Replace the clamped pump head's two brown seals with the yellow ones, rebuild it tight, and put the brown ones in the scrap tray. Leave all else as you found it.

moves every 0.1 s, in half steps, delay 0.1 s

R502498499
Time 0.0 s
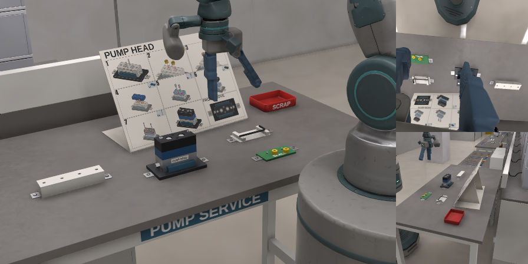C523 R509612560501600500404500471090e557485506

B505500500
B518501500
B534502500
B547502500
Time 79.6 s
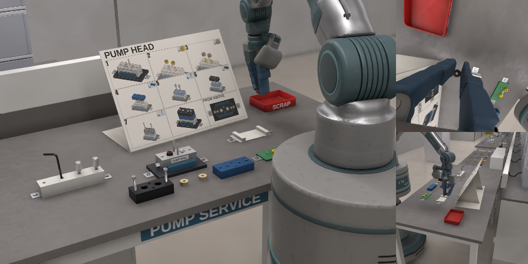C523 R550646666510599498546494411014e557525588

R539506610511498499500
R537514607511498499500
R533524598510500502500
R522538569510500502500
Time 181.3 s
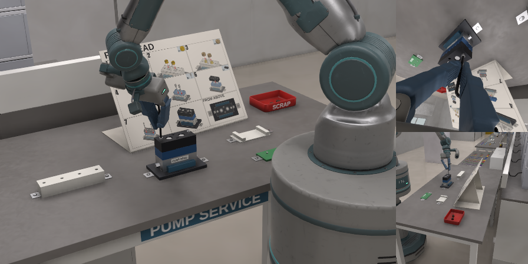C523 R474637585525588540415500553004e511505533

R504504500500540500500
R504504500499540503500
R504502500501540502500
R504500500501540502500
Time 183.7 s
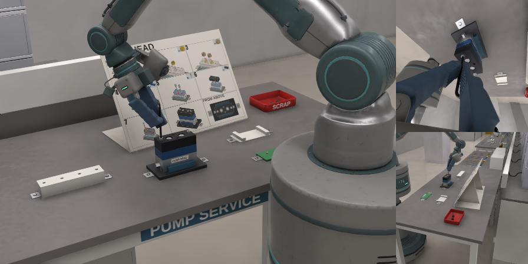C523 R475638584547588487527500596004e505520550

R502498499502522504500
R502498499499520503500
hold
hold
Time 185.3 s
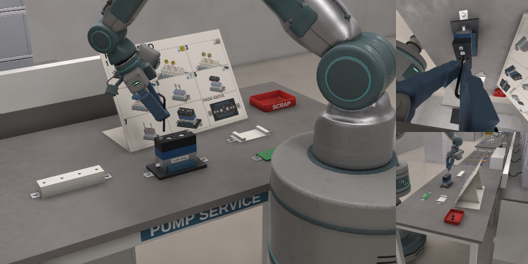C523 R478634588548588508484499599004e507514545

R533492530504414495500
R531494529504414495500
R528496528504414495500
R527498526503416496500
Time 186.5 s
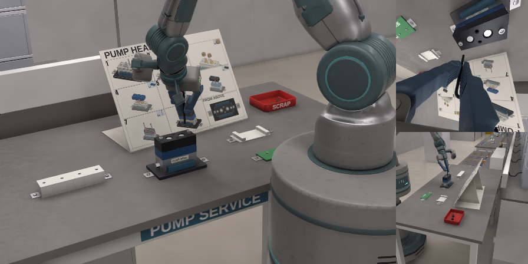C523 R489634599511584553402500520004e523498537

hold
R510500484
R514502470
R515504468
R512506476498502501500
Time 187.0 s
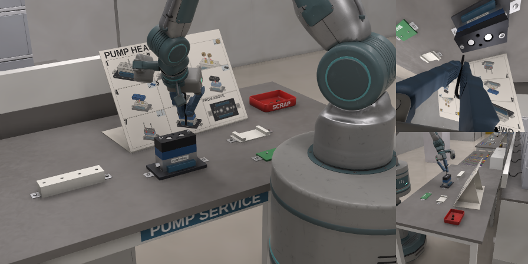C523 R490635597511584553402500520004e523497536

R508508489
R504508495
R504508498
R503508496
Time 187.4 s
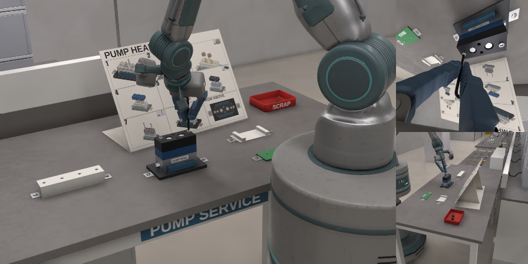C523 R491636594511585552402500521004e522497536

R504506498
hold
hold
hold
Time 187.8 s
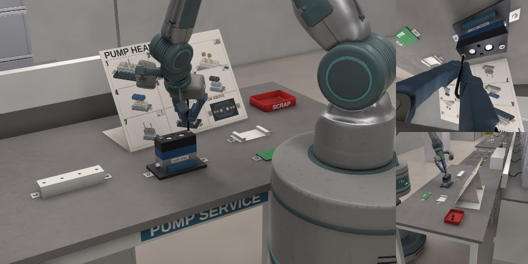C523 R491638594511585552402499521004e521498536

hold
R504498498499514498500
R504498498499528498500
R504498498500536500500
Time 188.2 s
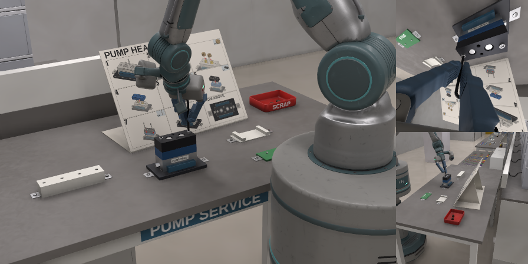C523 R491638594514585551404500527004e521499536

R504496498501536502500
R504496498501536502500
R504496498500536500500
R504496498500536500500
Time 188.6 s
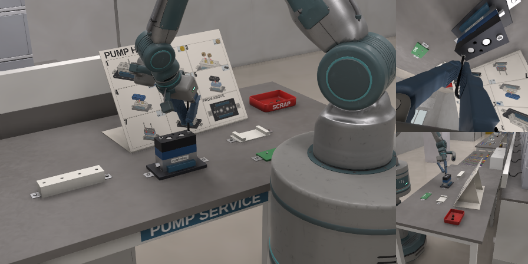C523 R491638594527585546413500550004e518501537

R504496498498536501500
R504496498499536503500
R504496498501538502500
R504496498500538500500
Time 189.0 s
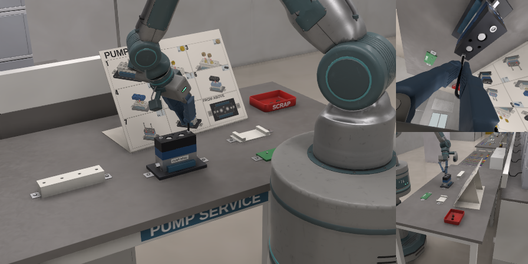C523 R492638594537585538428500570004e515504539

R503496496498538501500
R503496496499538503500
R503496496499536503500
R503496496498524501500
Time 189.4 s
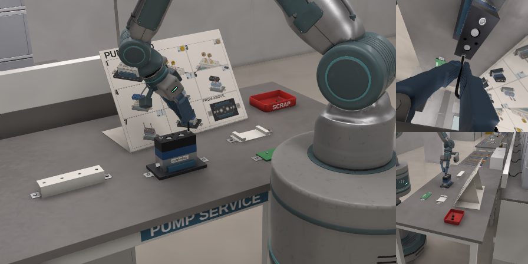C523 R492638594546584528448500585004e512508542

hold
hold
R504496498499512503500
R504496498498520501500
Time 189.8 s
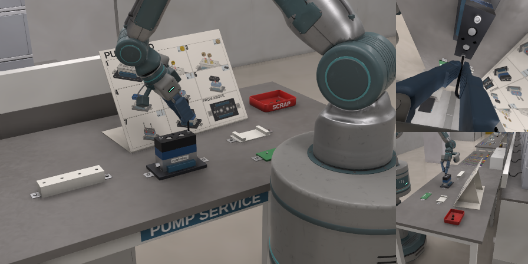C523 R492638594548584525454500589004e512509544

R504496498498526501500
R504496498498524501500
R503496496499516503500
hold
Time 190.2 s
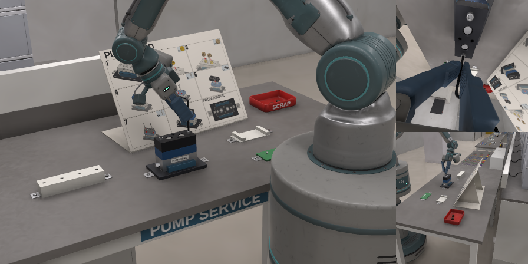C523 R492638594551584518467499594004e511511546

hold
R501496497498488501500
R501496497498472501500
R501496497498466501500
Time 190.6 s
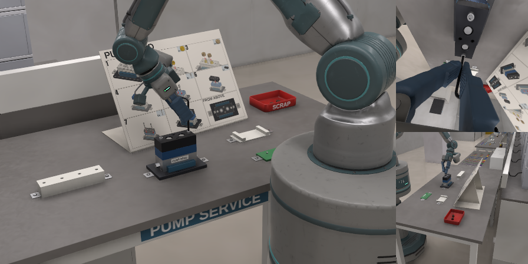C523 R492638594550584521462499593004e511511546

R501492497498472501500
R501482497498484501500
R502474499497492504500
R504468503496498509500
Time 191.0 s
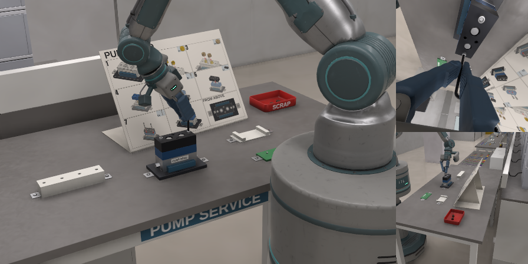C523 R492636594545585528448500585004e513508542

R510470506492498515500
R523480518490498523500
R535492529487496531500
R543502536487496536500
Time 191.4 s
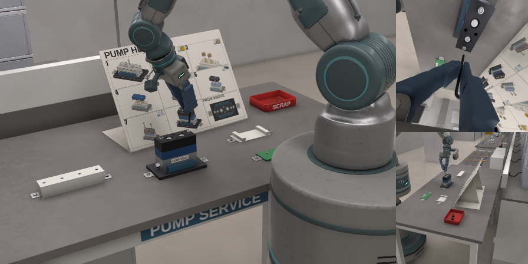C523 R494632596534591524446498584004e520501542

R544508538485496537500
R543512536485496537500
R542512537485496537500
R542512537485496537500
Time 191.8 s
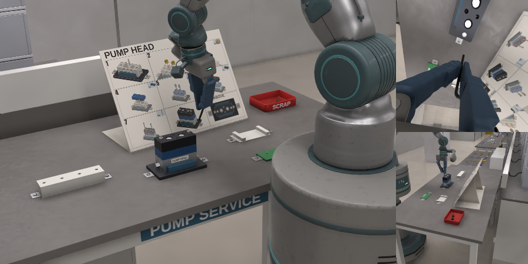C523 R503634604509599514445493583004e534496547

R543510536485496537500
R543510536487496536500
R543510536487494536500
R543510536485494537500
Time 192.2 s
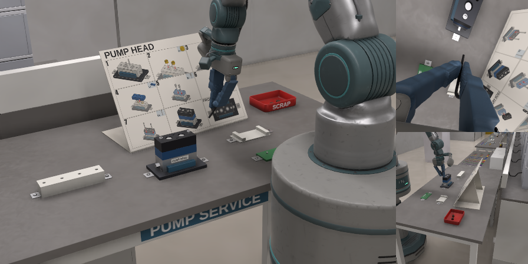C523 R511637612484599504446488583004e546496556

R542508537486496539500
R542508537486496539500
R539508536488496538500
R542508537487494536500
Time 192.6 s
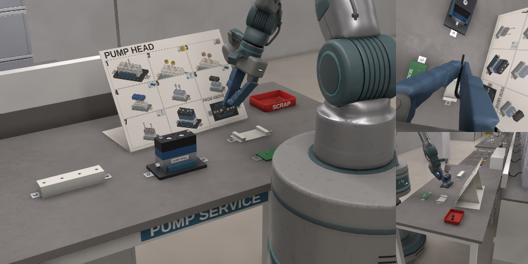C523 R520639619459591494447482583004e557501567

R541510535485494537500
R540516533485496537500
R539522532485496537500
R535528529485496537500
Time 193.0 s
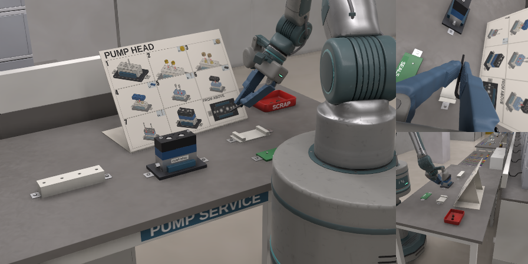C523 R528642627438577483450478583004e568512580

R531534525485496537500
R523542518485496537500
R515546512486498534500
R507540505490498528500
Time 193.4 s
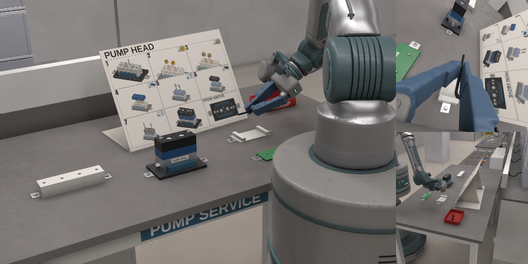C523 R534650632422556474453474584004e579531593

R502530499492498520500
R498514496497500511500
hold
hold
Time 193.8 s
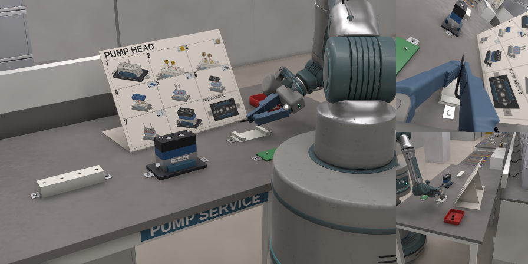C523 R534655632415545471456472585004e583546600

hold
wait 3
R495498496
hold
R496498497
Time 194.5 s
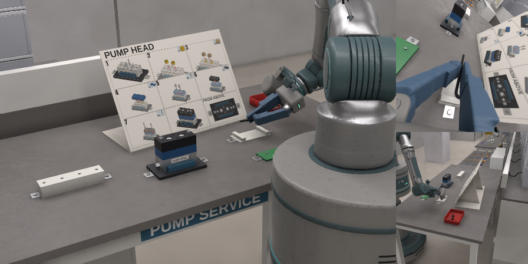C523 R534655632416545471456472586004e583546600

hold
hold
hold
R499514498498500496500
R497530499495500491500
